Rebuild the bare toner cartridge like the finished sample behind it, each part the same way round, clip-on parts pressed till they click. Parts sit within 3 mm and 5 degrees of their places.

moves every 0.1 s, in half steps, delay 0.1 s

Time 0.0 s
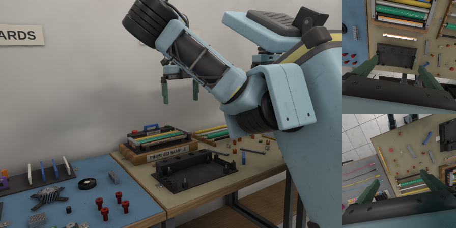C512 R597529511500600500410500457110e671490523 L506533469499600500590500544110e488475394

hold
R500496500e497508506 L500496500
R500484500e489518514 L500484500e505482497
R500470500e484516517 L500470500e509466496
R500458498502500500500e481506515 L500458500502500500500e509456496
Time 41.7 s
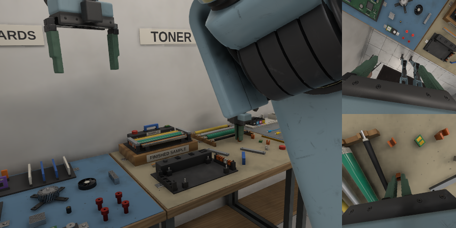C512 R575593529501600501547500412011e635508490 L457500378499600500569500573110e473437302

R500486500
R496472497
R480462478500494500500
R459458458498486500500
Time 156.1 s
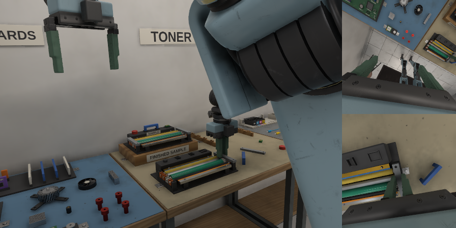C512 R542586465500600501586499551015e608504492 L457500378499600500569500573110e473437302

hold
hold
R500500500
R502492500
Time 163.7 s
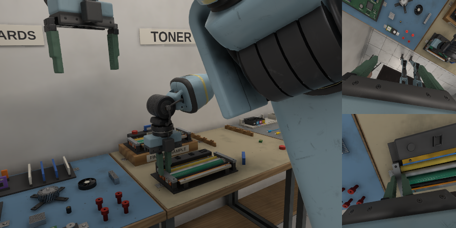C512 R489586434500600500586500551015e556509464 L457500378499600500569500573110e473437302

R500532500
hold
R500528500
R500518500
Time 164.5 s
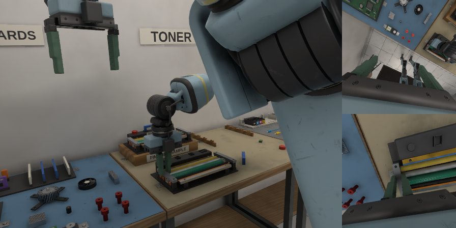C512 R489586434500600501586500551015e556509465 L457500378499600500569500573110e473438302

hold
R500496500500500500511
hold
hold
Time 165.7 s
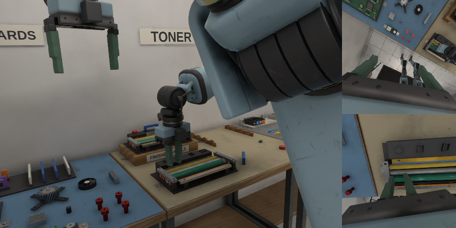C512 R499580439499600501573500569026e563503472 L457500378500600500569500573110e473437302

R567494535500436498500
R563498532500436498500
R560500530500436500500
R558500529500436500500
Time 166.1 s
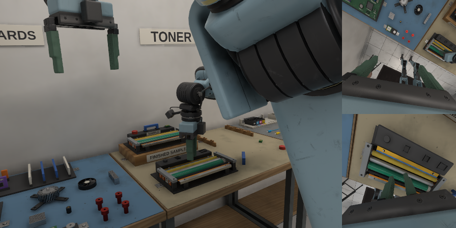C512 R514579447499600500532500595026e576501482 L457500378500600500569500573110e473438302

R556500529500436498500
R556502529500436498500e551484522
R556502529500436500500
R556504527500436500500
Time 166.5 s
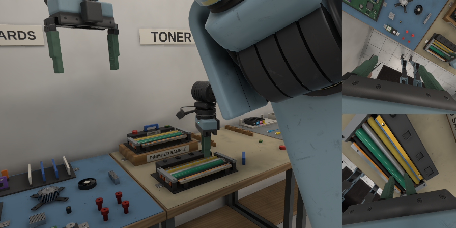C512 R526579453499600500483500599026e588498488 L457500378500600500569500573110e473438302

R556504527500436498500
R557504531500436498500
R559506532500436498500e561488512
R565508533500436498500e565488510
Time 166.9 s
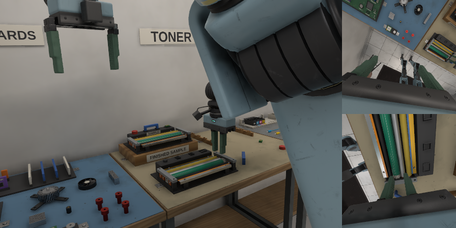C512 R539580459500600500439500579026e602497492 L457500378500600500569500573110e473438302

R569508535500436500500e574490508
R571514536500438500500
R569514535500446500500
R561520530500458498500
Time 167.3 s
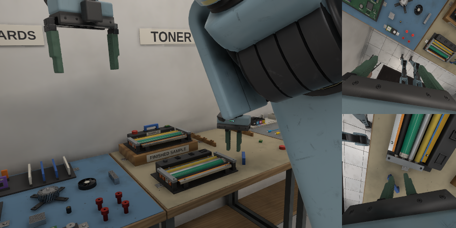C512 R554582466500600499410500543026e617495493 L457500378499600500569500573110e473438302

R546520525500472498500
R529520518500486498500
R515518509
R506512501500498500500
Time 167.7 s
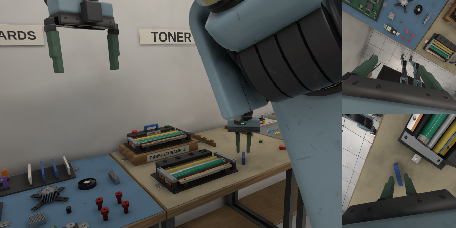C512 R564586471501600499403501526026e628496492 L457500378499600500569500573110e473438302

R500504500
hold
hold
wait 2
R500512500502502500500
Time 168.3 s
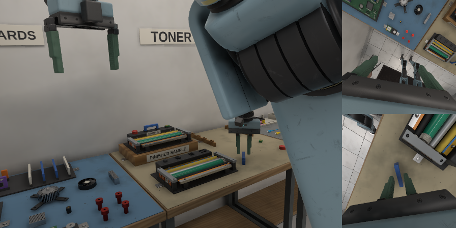C512 R564587471501600499403501525026e629497492 L457500378499600500569500573110e473438302

R500524500
R500524500500502500500
R500516500
R500508500
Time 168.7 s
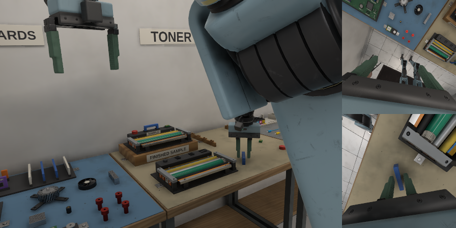C512 R564591471501600500404500526026e628499492 L457500378499600500569500573110e473438302

hold
hold
R500500500500500500474
hold
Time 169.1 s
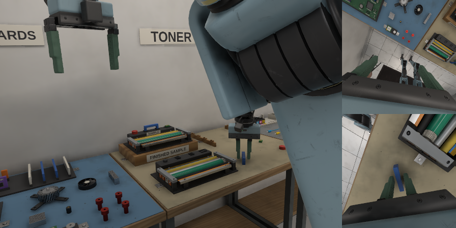C512 R564592471500600500404500526024e627499492 L457500378499600500569500573110e473438302

hold
hold
R500498500
R500486500
R496470499e502480500
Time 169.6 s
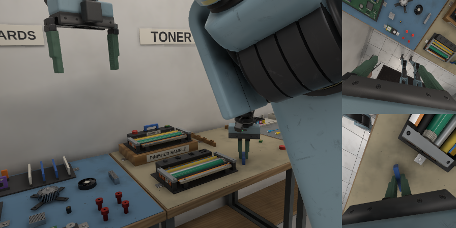C512 R564592471500600500404500526011e627499492 L457500378499600500569500573110e473438302

R482452497500508500500
R462438495500518500500
R431438489500530500500
R403444486500540500500
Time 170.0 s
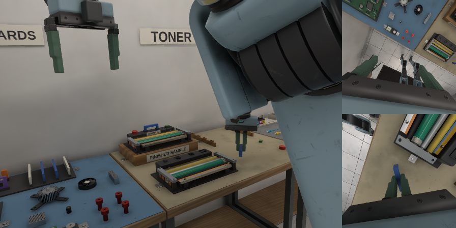C512 R560582471500600500406500533011e626495493 L457500378499600500569500573110e473437302

R387456483500546500500e393480496
R381470482500550500500e388486489
R381482482500550500500e386496478
R383494482500548502500e391504471
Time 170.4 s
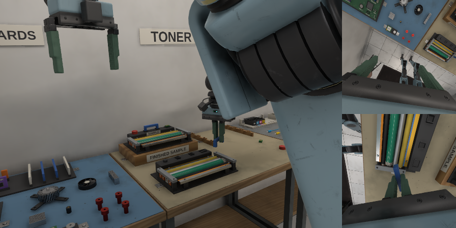C512 R536572468501600500422500563011e604491492 L457500378499600500569500573110e473438302

R393504486500540502500
R411518487500530500500
R436524492502520502500
R460530495502512502500
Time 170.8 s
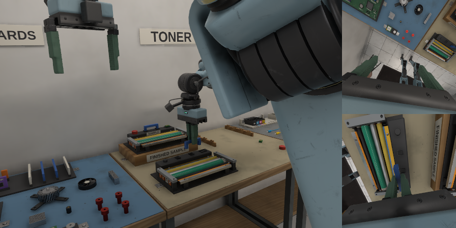C512 R512573464501600500445501583011e582493485 L457500378499600500569500573110e473437302

R482526499
R494518501
R500510502
hold
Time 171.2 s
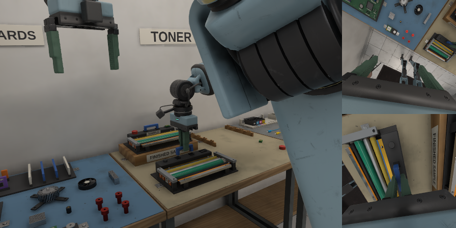C512 R507578464500600501449499586011e577497482 L457500378499600500569500573110e473437302

hold
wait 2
R500502500500502498500
R500504500
R500510500
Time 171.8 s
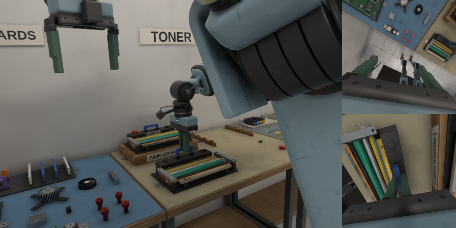C512 R507579464501600501450500587011e576497482 L457500378499600500569500573110e473437302

R498514500
R500510500
R500504500
hold
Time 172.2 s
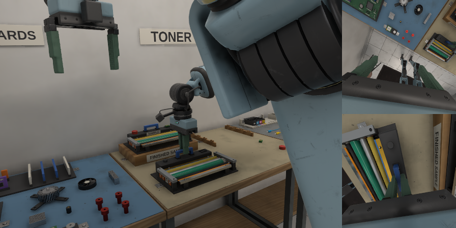C512 R507581464501600501450500587011e576498482 L457500378499600500569500573110e473437302

hold
R500510500
R500520500
R500528500
R500534500
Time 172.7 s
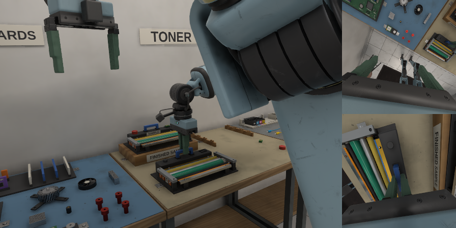C512 R507581464501600501450499587011e576499482 L457500377499600500569500573110e473437302

hold
R500530500
R500520500
R500510500
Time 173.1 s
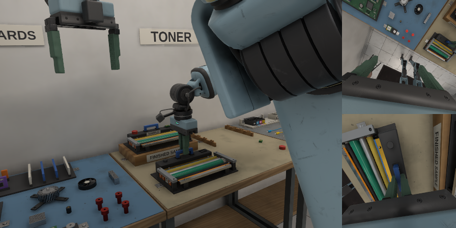C512 R507581464501600501450499587011e576499482 L457500377499600500569500573110e473437303

R500504500
R500498500
hold
hold
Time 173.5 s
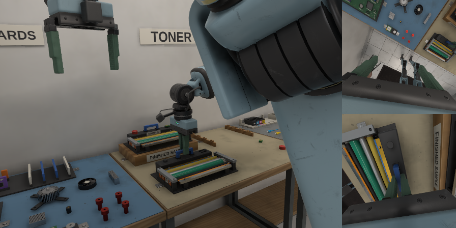C512 R507581464501600501450499587011e576499482 L457500378499600500569500573110e473437302

R500496498500500500523
hold
R500498500
hold
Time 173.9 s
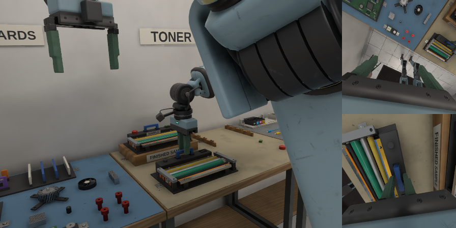C512 R507581464500600501450499587030e576498482 L457500378499600500569500573110e473437302

R500496500
R502484500
R516474511500502500500
R540472526500508500500
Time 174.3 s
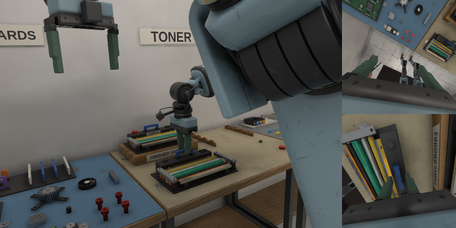C512 R507579464501600501450499587034e576498482 L457500378499600500569500573110e473437302

R563474544500514500500
R583482556500520500500e585478534
R596492563500526500500e598482533
R600496566500532500500e603490528
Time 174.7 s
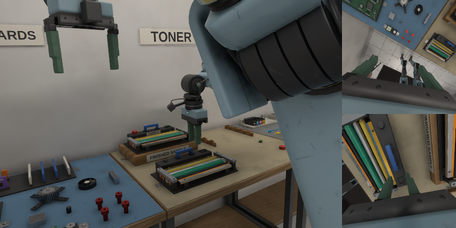C512 R520574472500600501459499591034e590493488 L457500378500600500569500573110e473437302

R598500565500536500500e602496519
R598504563500536500500e602500511
R596506563500538500500e597502504
R598510563498540498500e596506498
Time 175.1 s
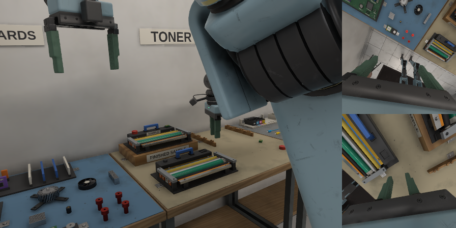C512 R542573486500600501484499599034e614492493 L457500378499600500569500573110e473437302

R596510565500540500500e595508492
R596512565500538500500e590508487
R598518563500538498500e583510483
R596518563500538498500e573508481
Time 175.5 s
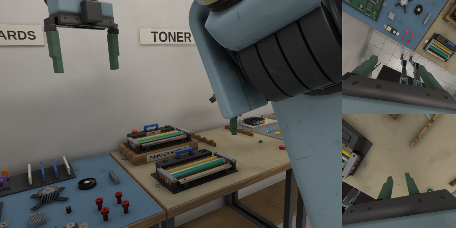C512 R563576500500600500514500599034e635493491 L457500378500600500569500573110e473437302

R594522565500534500500
R592528562500532500500
R586532559500528500500
R576536551500520500500
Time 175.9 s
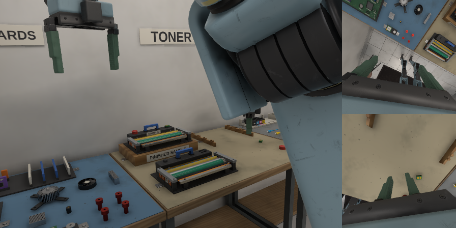C512 R585580514501600500540500592034e650496487 L457500378499600500569500573110e473438302

R556536539500514500500
R536536525500508500500
R520532514
R509522506
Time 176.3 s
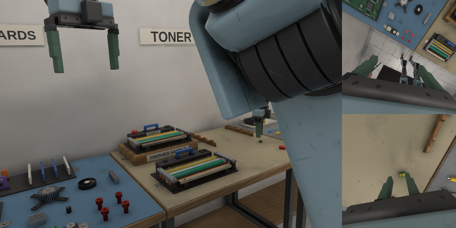C512 R598588523500600500551500586034e654498484 L457500378499600500569500573110e473438302

R502512500
hold
hold
hold
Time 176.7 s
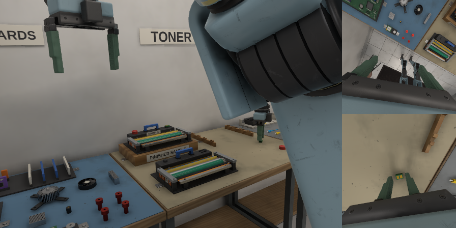C512 R599592523500600500551500586034e654499485 L457500378499600500569500573110e473438302

R500500500500502500500
hold
hold
R500506500
R502512500
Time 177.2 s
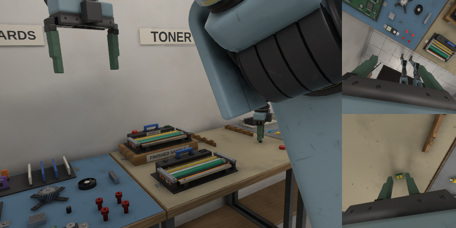C512 R599592523500600500551500586034e654499485 L457500378499600500569500573110e473438302

R502512500500502498500
R502508500
hold
R500502500
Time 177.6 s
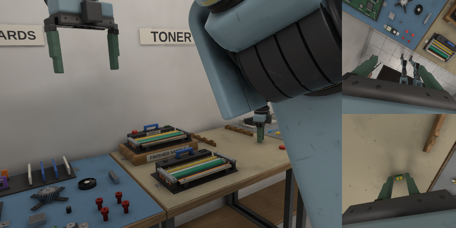C512 R599594523501600500552499585034e653500485 L457500378499600500569500573110e473438302

hold
hold
R500500500500500500466
hold
hold
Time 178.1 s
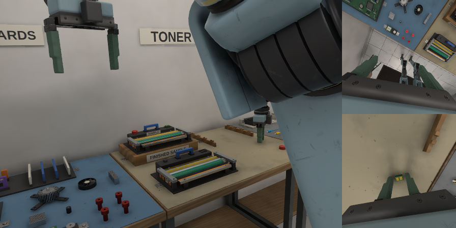C512 R599594523501600500552499585032e653500485 L457500378499600500569500573110e473438302

hold
R500498500
R500486500
R496472497
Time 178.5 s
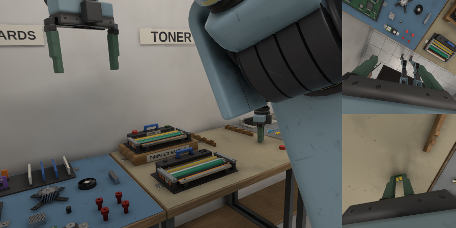C512 R599594523501600500552499585019e653500485 L457500378499600500569500573110e473438302

R476460485500502500500
R453456469500506500500e491484504
R428460452500512500500e475482512
R412466439500516500500e458486518
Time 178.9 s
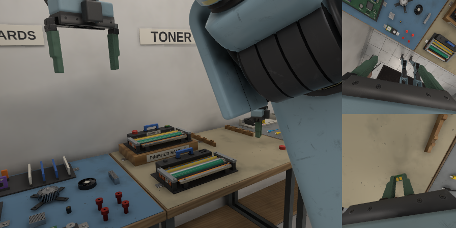C512 R594586520501600500554499584019e653498485 L457500378499600500569500573110e473437302

R405474433500518500500
R400476434500522500500
R401484432498524500500
R399488432498524502500e417490519
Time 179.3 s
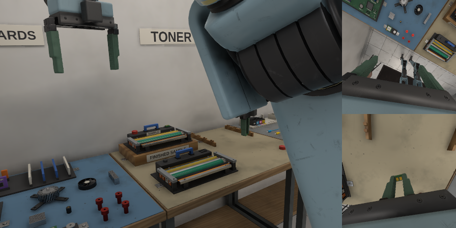C512 R573580506501600501565499576019e642495489 L457500378499600500569500573110e473438302

R399490430500524502500
R401492432500524500500
R401496432500522500500
R400498434500520502500e399498497
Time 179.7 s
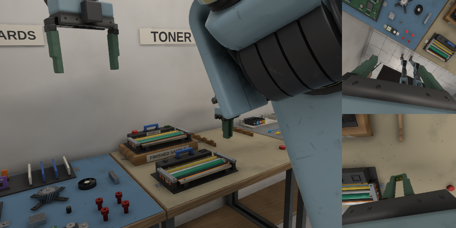C512 R551577491501600500578499563019e622494493 L457500378499600500569500573110e473437302

R412502439500516502500
R425504447500512500500
R442510461500508500500
R459512472
